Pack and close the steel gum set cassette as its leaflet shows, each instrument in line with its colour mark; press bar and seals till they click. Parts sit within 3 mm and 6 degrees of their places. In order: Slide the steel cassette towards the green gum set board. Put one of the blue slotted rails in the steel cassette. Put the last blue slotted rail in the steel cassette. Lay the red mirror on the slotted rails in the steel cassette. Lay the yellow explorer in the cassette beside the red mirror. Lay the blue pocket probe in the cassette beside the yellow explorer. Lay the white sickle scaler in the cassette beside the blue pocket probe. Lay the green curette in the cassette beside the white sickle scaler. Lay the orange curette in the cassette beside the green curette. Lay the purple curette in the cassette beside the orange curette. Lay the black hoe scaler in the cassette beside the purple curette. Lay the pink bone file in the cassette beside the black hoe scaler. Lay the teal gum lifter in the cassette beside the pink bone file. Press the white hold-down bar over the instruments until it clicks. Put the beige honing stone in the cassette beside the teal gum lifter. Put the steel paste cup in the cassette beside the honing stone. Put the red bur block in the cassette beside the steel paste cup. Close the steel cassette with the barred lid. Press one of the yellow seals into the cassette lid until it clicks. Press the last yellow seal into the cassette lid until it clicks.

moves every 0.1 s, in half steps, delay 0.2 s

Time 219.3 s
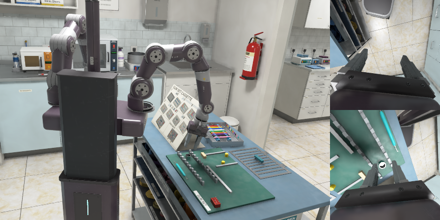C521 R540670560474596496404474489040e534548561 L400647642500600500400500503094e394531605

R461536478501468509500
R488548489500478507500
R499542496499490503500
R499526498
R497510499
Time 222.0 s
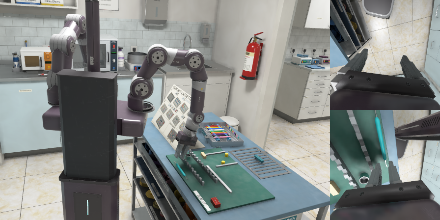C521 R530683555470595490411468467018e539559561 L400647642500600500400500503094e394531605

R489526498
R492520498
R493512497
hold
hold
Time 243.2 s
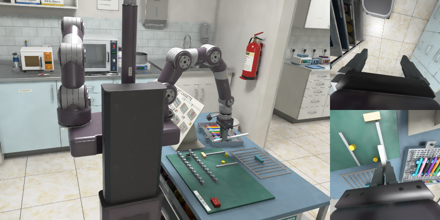C521 R594670591508600504460500592011e557553573 L398647588500600500407500463094e407531551

R509498547499462496500
R509498547499462496500
R510496548499462496500
R507498548498464494500
R507496548496464493500
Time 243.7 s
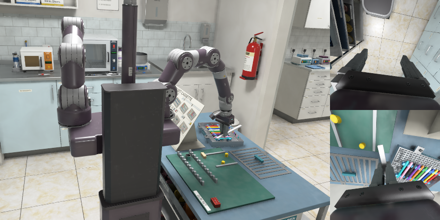C521 R597670606510599506428503569011e557557579 L398647588500600500407500463094e407531551

R507496548495464492500
R509498547495464492500
R507500543492464491500
R508500545492464491500
R506502546491464489500
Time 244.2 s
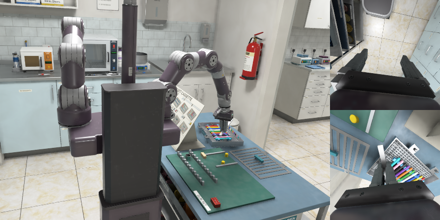C521 R600670618514599505411510544011e556561587 L398647588500600500407500463094e407531551

R506504546491466489500
R507506543490466492500
R509510542490464492500
R506516539492464491500
R505520537493464493500
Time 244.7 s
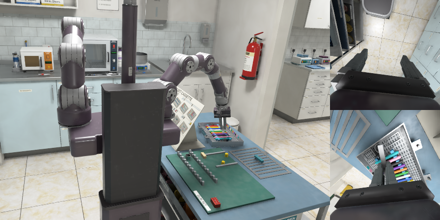C521 R602672632521598501402521508011e554568595 L398647589500600500407500463094e407531551

R504526531494468494500
R503528522495474496500
R502528513498484497500
R502526506
R500516500
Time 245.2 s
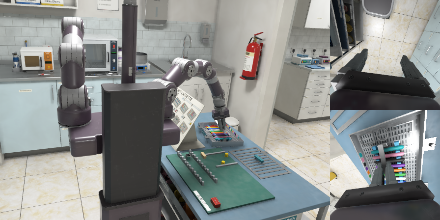C521 R603679639525597501405524482011e554577600 L398647589500600500407500463094e407531551

R499504498
hold
hold
hold
hold
R499496496
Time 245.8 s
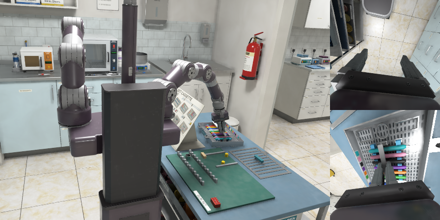C521 R603682640525597502405525481011e554580600 L398647588500600500407500463094e407531551

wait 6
R498498497
R499502496501498502500
R499504496
R501506497
R499506498
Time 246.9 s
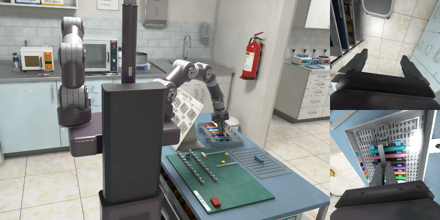C521 R604683639524597502405524480011e555580600 L398647588500600500407500463094e407531551

R499506498
R499506498
hold
R497500499
R497498502
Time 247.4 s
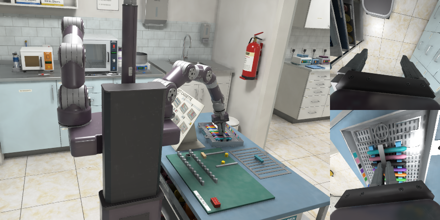C521 R604685639524597502405524480011e555582600 L398647588500600500407500463094e407531551

R497498502
R498500501503500501500
R499502498
R499502498503500501500
R497502499503500501500
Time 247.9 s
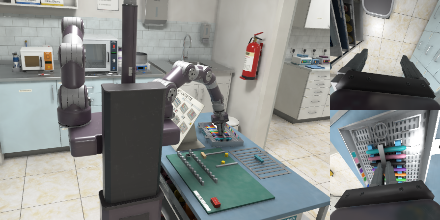C521 R603686640524597503405524481011e555583600 L398647588500600500407500463094e407531551

R494500499
R493498497499500506500
R495498496497498517500
R498500497496498527500
R498502497495500529500
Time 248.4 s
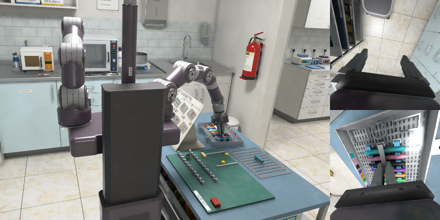C521 R603686640518598503404518481011e557584600 L398647588500600500407500463094e407531551

R498502497497500524500
R496502498497500517500
R496504498498500508500
R498506497
R498508497
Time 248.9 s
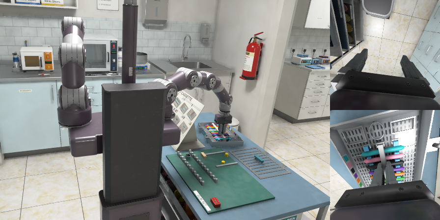C521 R603687640499600500402499480011e561592599 L398647588500600500407500463094e407531551

hold
hold
R499498498500500500500
hold
hold
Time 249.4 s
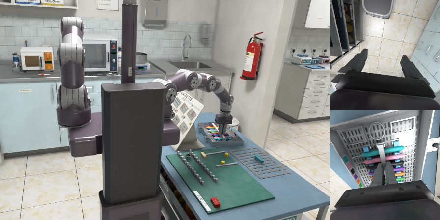C521 R603687640499600500402499480011e561593599 L398647588500600500407500463094e407531551

hold
hold
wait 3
R499498498500500500515
R499498498500500500506
R498494497
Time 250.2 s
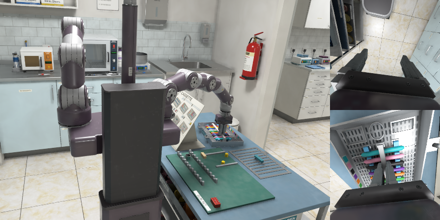C521 R603687640499600500402499480026e561593599 L398647588500600500407500463094e407531551

R498484497
R498468494
R499444484498498501500
R501426468
R503430438500498500500
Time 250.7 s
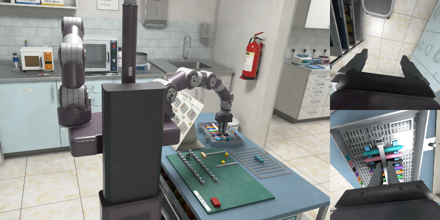C521 R603679638499600499402499480017e561586598 L398647589500600500407500463094e407531551

R504446409500496500527
R505468391
R502484384498496501500
R492494383
R479498387498496501500
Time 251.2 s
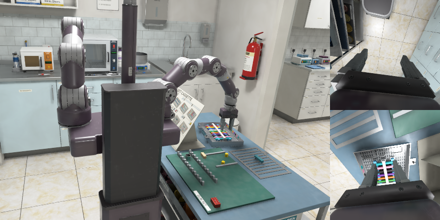C521 R604669613499600500403499477044e563565586 L398647588500600500407500463094e407531551

R457500394
R439498404499496498500
R420498418499496498500
R407500432498496501500
R399504442
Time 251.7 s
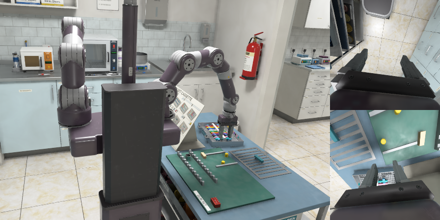C521 R589669589500600501403500474044e559553573 L398647588500600500407500463094e407531551

R399510449498496501500
R410522458
R429530468
R455532479
R478528488
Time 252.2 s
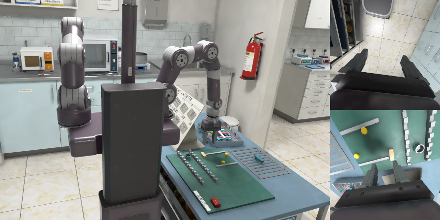C521 R567675578500600500404500472044e553549570 L398647588500600500407500463094e407531551

R491516494500498500500
hold
R499498498
hold
hold
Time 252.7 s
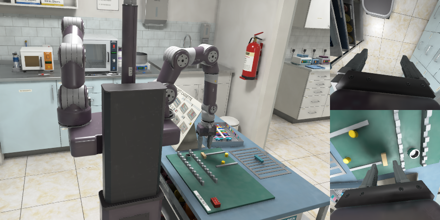C521 R566678577500600500404500471044e554552571 L398647588500600500407500463094e407531551

hold
R500498500
hold
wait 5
R501508497500500500486
R499518496500502500500
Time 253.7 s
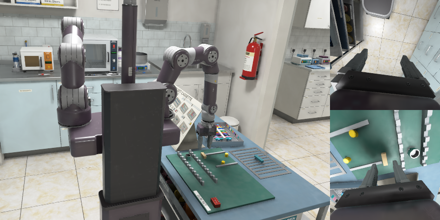C521 R566678577500600500404500471044e554552571 L398647588500600500407500463094e407531551

R499526496
R499530496
R499530496e506532501 Le500498500
R499528498500500500500e500530500 Le500498500
R499520498e499522498 Le500498500
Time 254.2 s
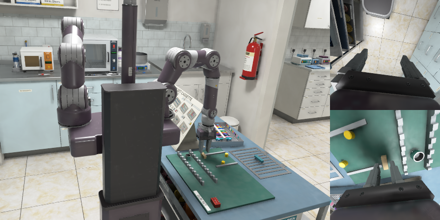C521 R566685577500600500404499472030e557559572 L398647588500600500407500463094e407531551

R499512498e497514499 Le500498500
R499504498
hold
hold
R499498498500500500470
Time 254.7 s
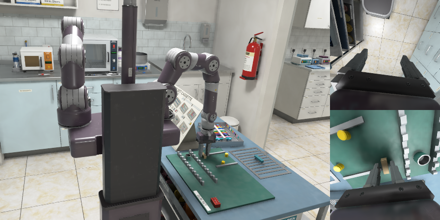C521 R566688577499600499404499472030e556562571 L398647588500600500407500463094e407531552

hold
hold
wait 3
R497484499
R497468499
R499452498500494500500
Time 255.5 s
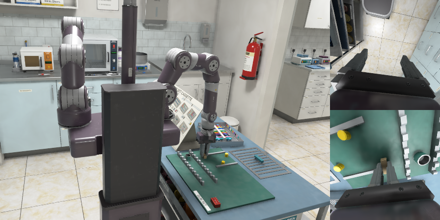C521 R566688577499600499404499472015e556561571 L398647588500600500407500463094e407531552

R502444499500486500500
R508446504499476503500
R515452512499468503500
R522460519499464503500
R528466525499464503500
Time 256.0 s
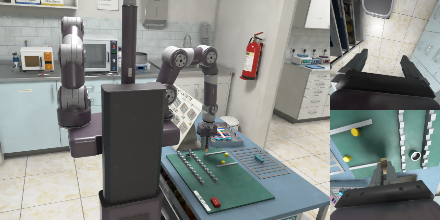C521 R568675578499600499410499457015e551550569 L398647588500600500407500463094e407531552

R535478527500464500500
R537488531500462500500
R536494534501462502500
R536496534501464502500
R535498535500464500500
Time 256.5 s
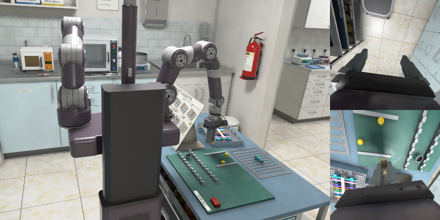C521 R576670585498600498428497431015e552550572 L398647588500600500407500463094e407531552

R531498537500464500500
R529496541499464498500
R526496540496464498500
R524498540493466497500
R522498541489466495500
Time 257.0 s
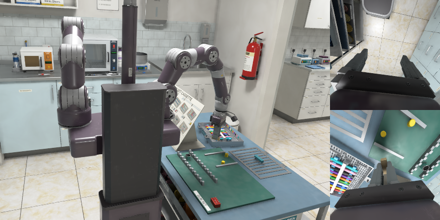C521 R585670596497600496455495411015e555554578 L398647588500600500407500463094e407531552

R517498541488466493500
R515498541487466494500
R514500539487468494500
R514506536487468494500
R513516534487466494500
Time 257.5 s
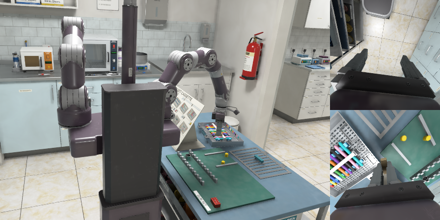C521 R591670607504599485485486402015e554560588 L398647588500600500407500463094e407531552

R512524533486466497500
R508530523491470501500
R505532516495476503500
R502532506498486501500
R498528501
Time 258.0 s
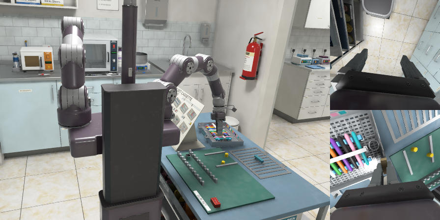C521 R594677616511597476515475404015e555570595 L398647589500600500407500463094e407531552

R499516498
R499504498
hold
hold
hold
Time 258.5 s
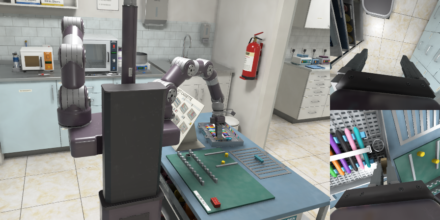C521 R594681616511596476517475405015e555574596 L398647588500600500407500463094e407531552

hold
R498496497
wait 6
R499500496
R499504496
R499506498
R499506498
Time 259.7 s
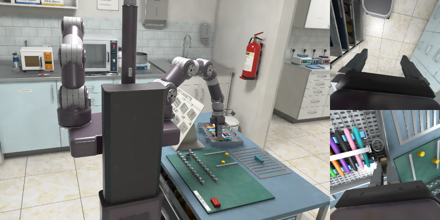C521 R594682616511596476517475405015e555574596 L398647588500600500407500463094e407531552

R499506498500500500500
R499506498
R499506498
R499508498
R501508497
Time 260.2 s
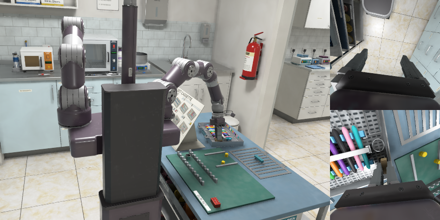C521 R594684616511596476517474405015e555576597 L398647588500600500407500463094e407531552

R501506497
R498506497
R498508497
R499508498
R499506498
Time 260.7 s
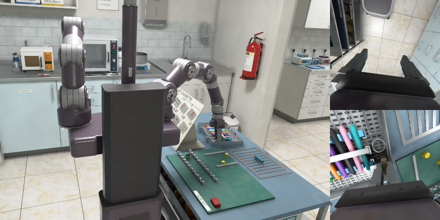C521 R594687616511596476517474405015e556578597 L398647588500600500407500463094e407531552

hold
R493498497
R492498496499500503500
R495498496499500506500
R499498498498500508500
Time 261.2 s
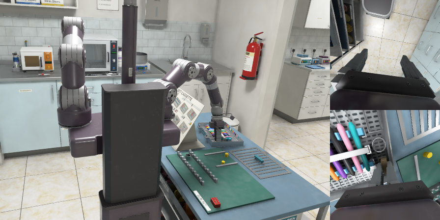C521 R593688616510596476517474405015e556579597 L398647588500600500407500463094e407531552

R499500498499500510500
R499500498499500510500
R498498501
R498498504504500502500
R498498501516500502500
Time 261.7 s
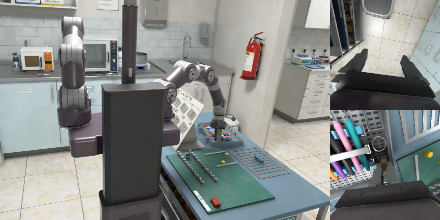C521 R593688616503597475519475405015e558582597 L398647588500600500407500463094e407531552

R499498496527500504500
R499498496528500506500
R499500496525500505500
R501502497519500504500
R501502497511500502500
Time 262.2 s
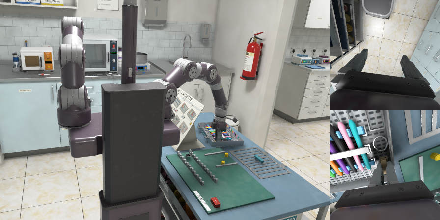C521 R593689616499600496519496402015e560577592 L398647588500600500407500463094e407531552

R499502496
R499504496
hold
R499498498502500499500
hold
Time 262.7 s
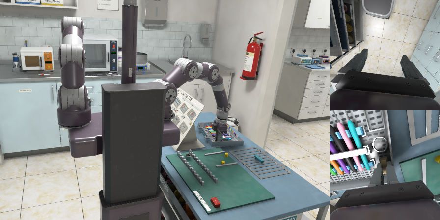C521 R593690616499600499519499402015e561577590 L398647588500600500407500463094e407531552

hold
R499498498500500500515
R499498498500500500504
R499492498
R498478497
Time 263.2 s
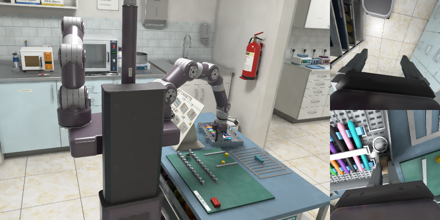C521 R593690616499600499519499402019e561577590 L398647589500600500407500463094e407531552

R498460497500502500500
R498442494500506500500
R496432486500514500500
R489434472500526500500
R481444457500534500537
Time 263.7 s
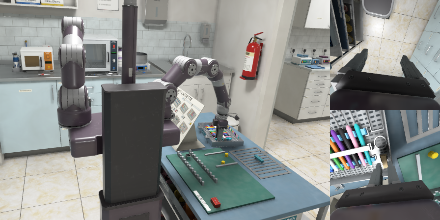C521 R593677614499600500512500401019e559567588 L398647589500600499407500463094e407531552

R477460443498538501500
R474474435498538501500
R472486432498538501500
R472492432500538500500
R468496433500538500500
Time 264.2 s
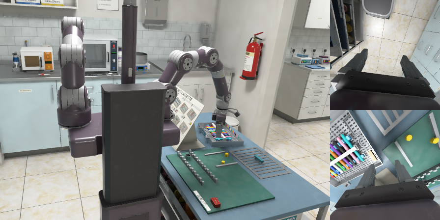C521 R587670599500600500478500403056e556554579 L398647588500600500407500463094e407531552

R462500434498538501500
R457500438498538501500
R453498443498538501500
R448498446500538500500
R442500452500536500500
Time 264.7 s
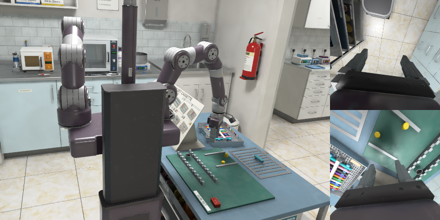C521 R577669585499600500448499414056e553548571 L398647588500600500407500463094e407531552

R438500457498536501500
R435500464498536501500
R433500470500538500500
R432502473500538500500e470494491 Le500498500
R432506473499536503500
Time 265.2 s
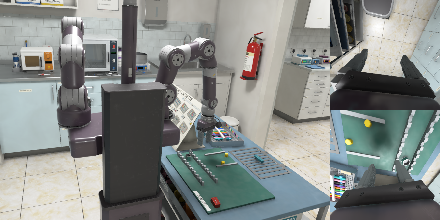C521 R559670573500600500420500440056e547544567 L398647588500600500407500463094e407531552

R435512474499534503500
R445522479500532500500
R460528483500524500500
R476530489500512500500e514528510
R487524494e520524513
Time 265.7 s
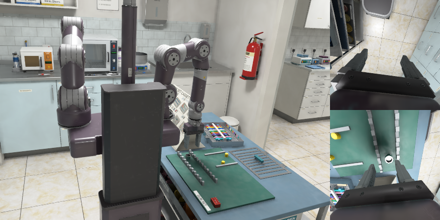C521 R546674568500600499407500463056e543547566 L398647588500600500407500463094e407531552

R496512498
hold
hold
hold
hold
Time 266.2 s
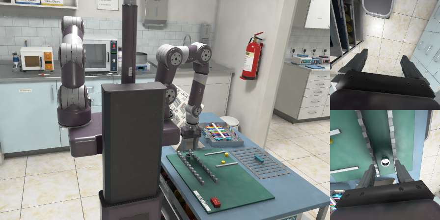C521 R545678568500600499407500464056e545551568 L398647588500600500407500463094e407531552

hold
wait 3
R500500500
hold
hold
hold
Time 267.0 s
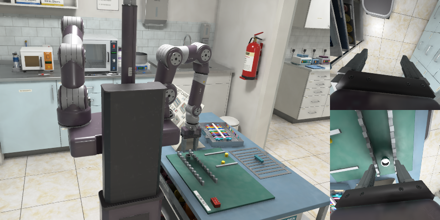C521 R545678568500600499407500464056e545551568 L398647588500600500407500463094e407531552

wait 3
R497506499500500500477
R496516501
R496526501
R497532499
R499532498
R499526498
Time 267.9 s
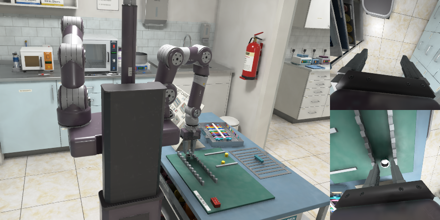C521 R544682568500600499407499464033e547556571 L398647588500600500407500463094e407531552

R499518498
R499512498
hold
R499500498
hold
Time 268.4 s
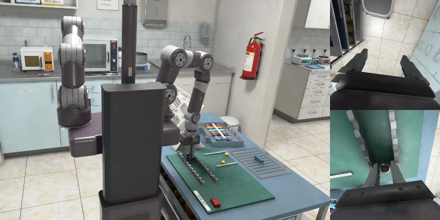C521 R544688568499600499407499464033e549561572 L398647588500600500407500463094e407531552

R499500498500500500467
hold
hold
hold
hold
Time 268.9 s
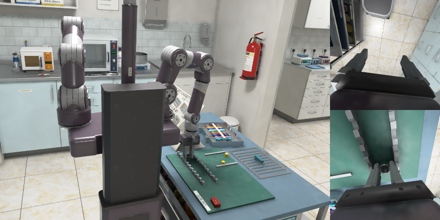C521 R544688568499600499407499464028e550562572 L398647588500600500407500463094e407531552

hold
R499482498
R500466500
R506446501500502500500
R517432503
R544432512499504503500e496436483 Le500502500
R569444522499506503500e520450494 Le500502500
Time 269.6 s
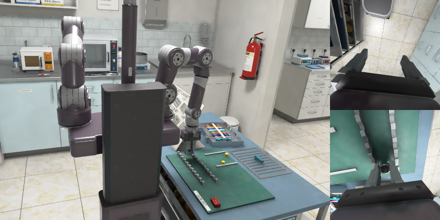C521 R547676569500600500406500465028e546551569 L398647588500600500407500463094e407531552

R589464530498506504500
R599482533498506504500
R601492537498506501500
R595496543500506500500
R588498550500506500500
